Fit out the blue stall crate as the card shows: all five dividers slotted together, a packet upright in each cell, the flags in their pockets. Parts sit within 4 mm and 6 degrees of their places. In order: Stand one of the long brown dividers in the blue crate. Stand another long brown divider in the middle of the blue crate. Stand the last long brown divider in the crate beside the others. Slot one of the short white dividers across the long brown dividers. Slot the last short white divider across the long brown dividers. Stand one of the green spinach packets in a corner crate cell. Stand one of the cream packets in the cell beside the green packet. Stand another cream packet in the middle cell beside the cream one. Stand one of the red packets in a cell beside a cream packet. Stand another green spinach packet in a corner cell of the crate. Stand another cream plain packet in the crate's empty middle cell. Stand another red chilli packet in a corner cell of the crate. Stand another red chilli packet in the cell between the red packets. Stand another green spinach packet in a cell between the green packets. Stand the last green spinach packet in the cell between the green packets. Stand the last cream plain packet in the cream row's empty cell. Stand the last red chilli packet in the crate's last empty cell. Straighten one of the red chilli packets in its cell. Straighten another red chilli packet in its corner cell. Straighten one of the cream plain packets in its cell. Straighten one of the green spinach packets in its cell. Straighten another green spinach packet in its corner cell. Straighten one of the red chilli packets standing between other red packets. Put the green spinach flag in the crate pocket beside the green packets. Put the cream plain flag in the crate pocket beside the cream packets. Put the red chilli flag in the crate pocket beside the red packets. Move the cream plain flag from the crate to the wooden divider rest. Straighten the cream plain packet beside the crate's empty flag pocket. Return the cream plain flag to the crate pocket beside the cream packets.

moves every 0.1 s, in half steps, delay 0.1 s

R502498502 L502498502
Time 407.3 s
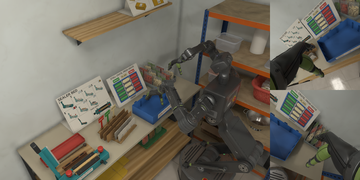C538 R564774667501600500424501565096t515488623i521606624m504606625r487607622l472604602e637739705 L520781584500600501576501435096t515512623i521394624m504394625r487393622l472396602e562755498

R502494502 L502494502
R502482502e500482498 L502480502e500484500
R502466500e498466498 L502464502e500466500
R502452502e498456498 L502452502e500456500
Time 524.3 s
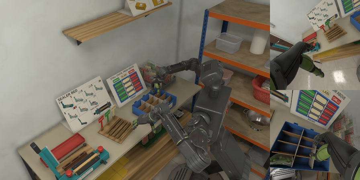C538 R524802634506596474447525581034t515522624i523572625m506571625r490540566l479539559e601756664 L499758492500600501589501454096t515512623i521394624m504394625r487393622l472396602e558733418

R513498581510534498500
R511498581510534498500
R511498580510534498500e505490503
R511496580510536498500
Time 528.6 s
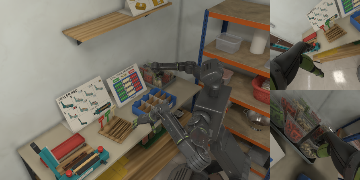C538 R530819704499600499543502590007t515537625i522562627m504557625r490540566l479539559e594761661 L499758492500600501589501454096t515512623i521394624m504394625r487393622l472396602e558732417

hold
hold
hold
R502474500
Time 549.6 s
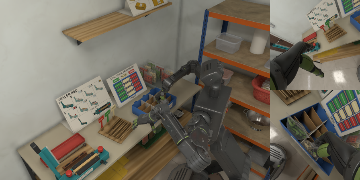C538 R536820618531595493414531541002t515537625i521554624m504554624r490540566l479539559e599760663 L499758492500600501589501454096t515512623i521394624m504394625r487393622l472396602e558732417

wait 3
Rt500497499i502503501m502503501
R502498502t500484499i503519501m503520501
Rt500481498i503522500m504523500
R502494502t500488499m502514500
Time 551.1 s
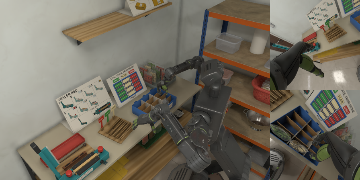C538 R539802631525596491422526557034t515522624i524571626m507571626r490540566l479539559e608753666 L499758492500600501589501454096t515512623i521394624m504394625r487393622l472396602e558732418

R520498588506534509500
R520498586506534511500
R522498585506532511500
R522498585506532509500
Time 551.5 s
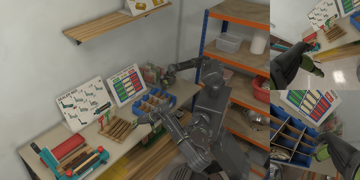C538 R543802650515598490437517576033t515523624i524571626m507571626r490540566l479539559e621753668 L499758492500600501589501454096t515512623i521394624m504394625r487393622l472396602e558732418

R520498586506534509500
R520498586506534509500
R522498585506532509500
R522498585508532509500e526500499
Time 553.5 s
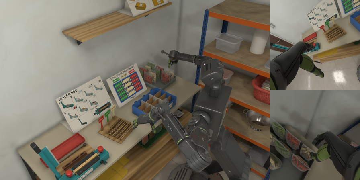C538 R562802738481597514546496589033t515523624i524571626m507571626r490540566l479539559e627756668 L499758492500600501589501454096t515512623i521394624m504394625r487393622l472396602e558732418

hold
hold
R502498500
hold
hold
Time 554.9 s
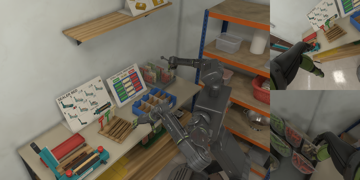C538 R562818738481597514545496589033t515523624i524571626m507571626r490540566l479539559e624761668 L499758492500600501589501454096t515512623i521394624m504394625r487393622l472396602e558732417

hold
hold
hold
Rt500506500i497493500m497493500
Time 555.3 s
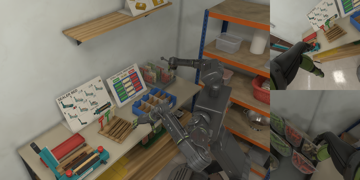C538 R562819738481597515545496589033t515523624i524571626m507571626r490540566l479539559e624762668 L499758492500600501589501454096t515512623i521394624m504394625r487393622l472396602e558732417

Rt500518500i498493501m497491501
Ri498493500m498491500
Ri499492499m500489498
Ri499490499m500489497
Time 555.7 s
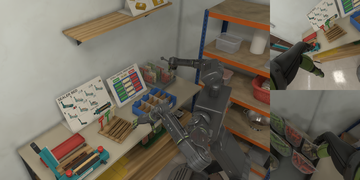C538 R562819738481597515545496589012t515536625i522565626m504563626r490540566l479539559e624762668 L499758492500600501589501454096t515512623i521394624m504394625r487393622l472396602e558732417

Rt501504499i499490499
Ri500491498
Ri500493498
hold
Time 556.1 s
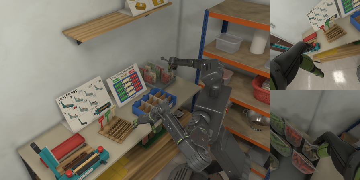C538 R562819738481597515545496589004t515537625i521556626m504555624r490540566l479539559e624762668 L499758492500600501589501454096t515512623i521394624m504394625r487393622l472396602e558732417

hold
hold
hold
R500496498
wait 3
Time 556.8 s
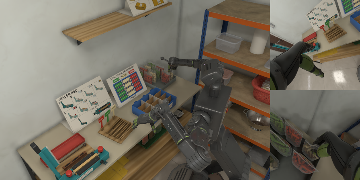C538 R562819738481597514545496589002t515537625i521554625m504554624r490540566l479539559e624762668 L499758492500600501589501454096t515512623i521394624m504394625r487393622l472396602e558732417

R500472500
R502446498
R502422498
R502408498e503468504
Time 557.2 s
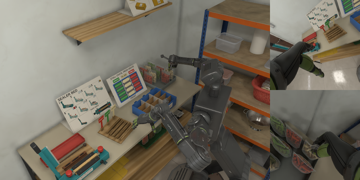C538 R562811738481597515545496589002t515537625i521554625m504554624r490540566l479539559e625760668 L499758492500600501589501454096t515512623i521394624m504394625r487393622l472396602e558732417

R500398498e500464502
R499394496e498464498
R498394490500496500500
R495402477500490500500
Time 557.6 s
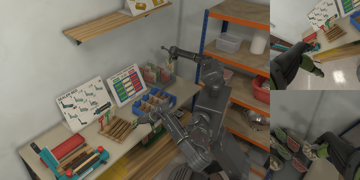C538 R562789738480597515545495589002t515537625i521554625m504554624r490540566l479539559e626753668 L499758492500600501589501454096t515512623i521394624m504394625r487393622l472396602e558732417

R487432450500480500500
R478466425500470500500
R476490415500466500500
R476500413500464500500
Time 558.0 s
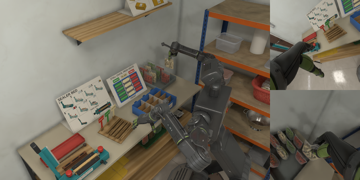C538 R558777726478597511528495596002t515537625i521554625m504554624r490540566l479539559e630749668 L499758492500600501589501454096t515512623i521394624m504394625r487393622l472396602e558732417

R475508411500464498500
R473510412498464500500
R471512412498462500500
R474514414500464500500e518496496
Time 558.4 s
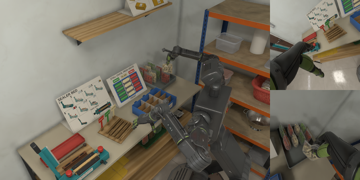C538 R552779706476597505501495600002t515537625i521554625m504554624r490540566l479539559e637751667 L499758492500600501589501454096t515512623i521394624m504394625r487393622l472396602e558732417

R473512412498464500500
R476510413498464500500
R474514414498464498500
R474512414500464500500
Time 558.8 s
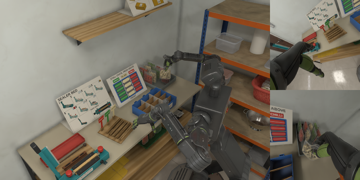C538 R546782687476597499474495596002t515537625i521554625m504554624r490540566l479539559e640751667 L499758492500600501589501454096t515512623i521394624m504394625r487393622l472396602e558732418

R473512412500464500500
R474512414498464500500
R474512414498464500500
R474512414500464500500
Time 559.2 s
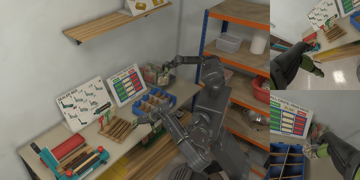C538 R540785667477597492449495586002t515537625i521554625m504554624r490540566l479539559e638752667 L499758492500600501589501454096t515512623i521394624m504394625r487393622l472396602e558732417

R472512414500462500500
R472510414498464500500e472496502
R474512414498464500500e465496501
R474510414500464500500e462500502
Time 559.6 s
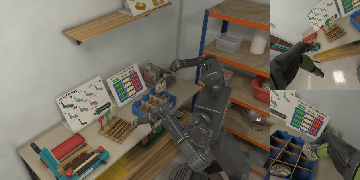C538 R534788648480597486427495568002t515537625i521554625m504554624r490540566l479539559e633752668 L499758492500600501589501454096t515512623i521394624m504394625r487393622l472396602e558732418

R475510419500468500500e462500502
R479510429500470500500
R484514442500476500500
R489516457498482500500
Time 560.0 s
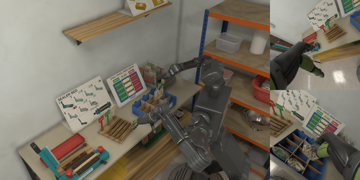C538 R529791631485597482413495549002t515537625i521554625m504554624r490540566l479539559e624752668 L499758492500600501589501454096t515512623i521394624m504394625r487393622l472396602e558732417

R495510478
R499502494500498500500
hold
hold
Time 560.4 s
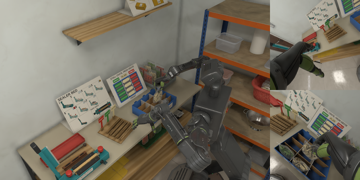C538 R527793626486597481410496544002t515537625i521554625m504554624r490540566l479539559e621753668 L499758492500600501589501454096t515512623i521394624m504394625r487393622l472396602e558732417

hold
hold
hold
R503498504
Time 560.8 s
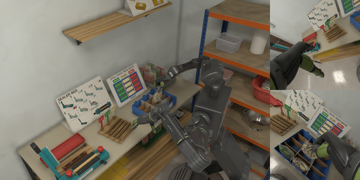C538 R527793626486597481410495544002t515537625i521554625m504554624r490540566l479539559e621753668 L499758492500600501589501454096t515512623i521394624m504394625r487393622l472396602e558732417

hold
hold
hold
R504500501500496500500
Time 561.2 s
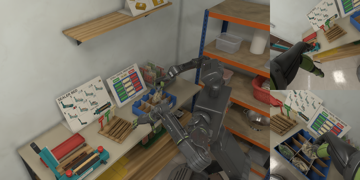C538 R528793627486597481410495544002t515537625i521554625m504554624r490540566l479539559e621753668 L499758492500600501589501454096t515512623i521394624m504394625r487393622l472396602e558732417

R507504503500490500500
R507504505500490500500
R507504503500490500500
R504502501
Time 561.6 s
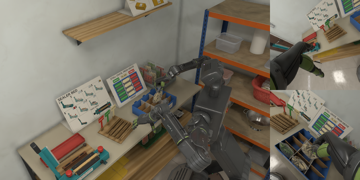C538 R529794627487597480408495538002t515537625i521554625m504554624r490540566l479539559e623754668 L499758492500600501589501454096t515512623i521394624m504394625r487393622l472396602e558732417

hold
hold
hold
hold
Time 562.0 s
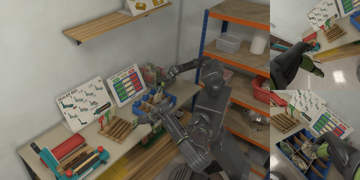C538 R529794627487597480407495537002t515537625i521554625m504554624r490540566l479539559e624754668 L499758492500600501589501454096t515512623i521394624m504394625r487393622l472396602e558732417

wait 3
R503510504498500498500
R501522506497500496500
R501532506497500495500
R499538504497500495500
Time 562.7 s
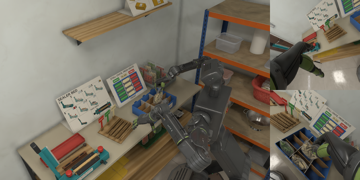C538 R529797628489597479407497537002t515537625i521554625m504554624r490540566l479539559e624755668 L499758492500600501589501454096t515512623i521394624m504394625r487393622l472396602e558732417

R498544500496500493500
R496550501496500491500
R496558499498500488500e479512498
R495560497500500490500e475510497
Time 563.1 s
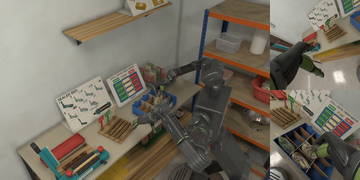C538 R529807628495597476407504537002t515537625i521554625m504554624r490540566l479539559e622758668 L499758492500600501589501454096t515512623i521394624m504394625r487393622l472396602e558732417

R495550497503500493500
R498538498
R502518500
hold
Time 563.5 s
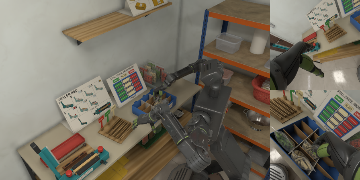C538 R528818628500597477407509537002t515537625i521554625m504554624r490540566l479539559e618761667 L499758492500600501589501454096t515512623i521394624m504394625r487393622l472396602e558732418

R502498500
hold
hold
hold
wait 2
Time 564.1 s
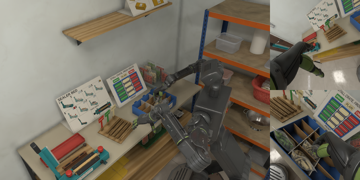C538 R528819628500597477407509537002t515537625i521554625m504554624r490540566l479539559e618761667 L499758492500600501589501454096t515512623i521394624m504394625r487393622l472396602e558732418

hold
Rt500490499i503512500m502512501
Rt500482499i503520500m504521501
Rt500481499i503521499m504520501
R500492502t500492500i501508500m501508500
R500466502i500499500m499499500
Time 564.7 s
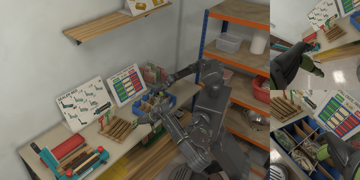C538 R528819627500597477407509537035t515523624i524572625m507572625r490540566l479539559e618761667 L499758492500600501589501454096t515512623i521394624m504394625r487393622l472396602e558732418

R503438504500502500500t500503501i499496501
R505424515502508498500t500502500
R509424531502514498500m500499500
R515450552502524498500
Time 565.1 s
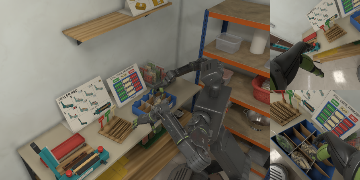C538 R528808629500597477408509539034t515522625i524571626m506572625r490540566l479539559e619757668 L499758492500600501589501454096t515512623i521394624m504394625r487393622l472396602e558732418

R519482570503532495500
R520496576503536495500
R520498577504538497500e524492499
R520498576504536497500e520490500
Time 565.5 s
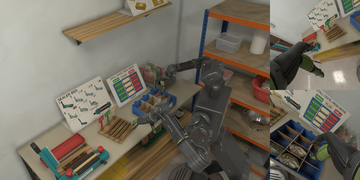C538 R531801643498598479420511559033t515523624i524571626m506571625r490540566l479539559e624755668 L499758492500600501589501454096t515512623i521394624m504394625r487393622l472396602e558732418

R518498576505536495500
R520498576505536495500
R520498576503536495500
R518498576503536495500
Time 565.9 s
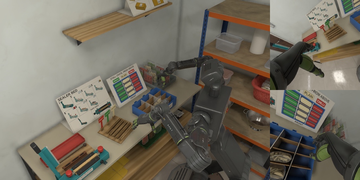C538 R536801660496598483439511579033t515523624i524571626m506571625r490540566l479539559e628754668 L499758492500600501589501454096t515512623i521394624m504394625r487393622l472396602e558732417

R518498576505536495500
R519498574505536497500
R519498574505536497500
R520498576505536495500
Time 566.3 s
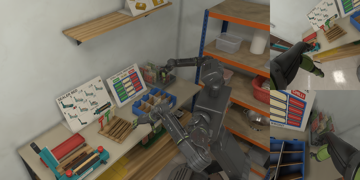C538 R540801677495599487464510593033t515523624i524571626m506571625r490540566l479539559e628754668 L499758492500600501589501454096t515512623i521394624m504394625r487393622l472396602e558732417

R518498574505536495500e487494499
R518498574503536495500e484492499
R518496574505536495500e482496500
R519498574505536497500e475498499
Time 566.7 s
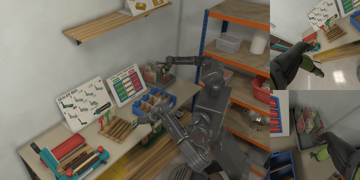C538 R544801694495599491491509599033t515523624i524571626m506571625r490540566l479539559e626753668 L499758492500600501589501454096t515512623i521394624m504394625r487393622l472396602e558732417

R518498574505536497500e471496498
R520498576505536495500
R518496574505536495500
R516496568504534497500
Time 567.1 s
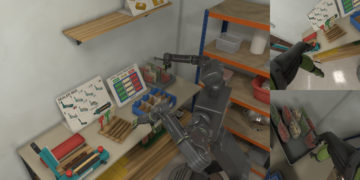C538 R548801711497600495519505598033t515523624i524571626m506571625r490540566l479539559e619753668 L499758492500600501589501454096t515512623i521394624m504394625r487393622l472396602e558732418

R515498562504530497500
R515500550505524497500
R510502537504518497500
R506500519502510500500
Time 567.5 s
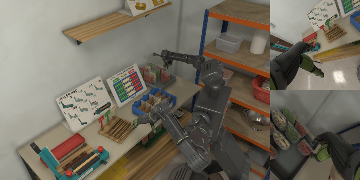C538 R551801725499600498541503591033t515523624i524571626m506571625r490540566l479539559e610753666 L499758492500600501589501454096t515512623i521394624m504394625r487393622l472396602e558732418

R503498505502504500500
hold
R502498498
hold
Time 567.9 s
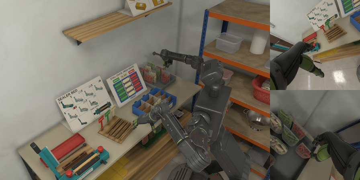C538 R552802727499600499545502589033t515523624i524571626m506571625r490540566l479539559e607753666 L499758492500600501589501454096t515512623i521394624m504394625r487393622l472396602e558732418

hold
R500520498
R500542498500502502500
R500552498
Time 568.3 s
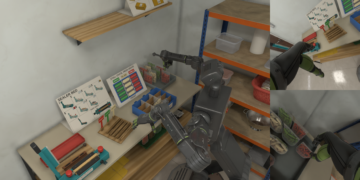C538 R552805727499600499545501589033t515523624i524571626m506571625r490540566l479539559e607754666 L499758492500600501589501454096t515512623i521394624m504394625r487393622l472396602e558732418

R500554500
R500548500
R502536498e498510498
R502518498e494502501
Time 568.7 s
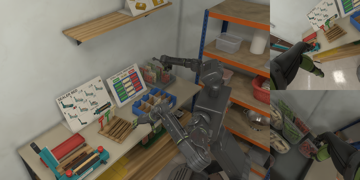C538 R551817727499600499546502589033t515523624i524571626m506571625r490540566l479539559e606759665 L499758492500600501589501453096t515512623i521394624m504394625r487393622l472396602e558732418

hold
R502498500
hold
Rt500506500i497494500m498492500
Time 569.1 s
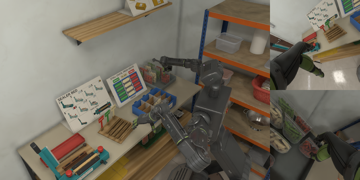C538 R551818727498600499546502589033t515523624i524571626m506571625r490540566l479539559e606760665 L499758492500600501589501454096t515512623i521394624m504394625r487393622l472396602e558733418

Rt500518500i498493501m497491501
Ri499492501m498491501
Ri500491500m500490499
Ri499488498m501489497
